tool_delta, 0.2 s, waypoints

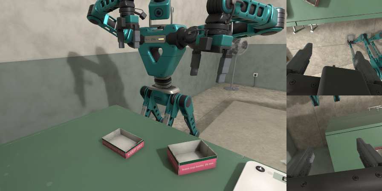R -68 18 782, 0 100 0, 72 0 -69, 94. L 205 110 519, -10 99 -1, -50 -4 86, 94. Camera 315, -1 32 95, 100 2 0

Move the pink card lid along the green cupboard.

R500500500 L505501516498504516500
